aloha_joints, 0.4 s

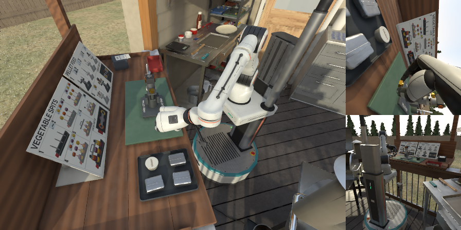R joints -35 29 86 -84 84 32, 665 176 1024, -6 -64 -77, 98 -17 6, 11, tips 21 44 176, 22 89 178, 10 63 91, -15 60 81, -31 59 74. Torso joints 492. Base. Camera 819 695 1649, -25 -66 -71, -94 35 0
[-0.618, 0.512, 1.501, -1.458, 1.467, 0.566, 0.08, 0.021, 0.044, 0.176, 0.022, 0.089, 0.178, 0.010, 0.063, 0.091, -0.015, 0.060, 0.081, -0.031, 0.059, 0.074, 0.492, 0.000, 0.000, 0.000]

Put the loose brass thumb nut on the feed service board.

[-0.585, 0.512, 1.449, -1.378, 1.538, 0.734, 0.00, 0.022, 0.049, 0.175, 0.023, 0.084, 0.177, 0.010, 0.063, 0.093, -0.015, 0.060, 0.083, -0.030, 0.058, 0.075, 0.492, 0.000, 0.000, 0.000]
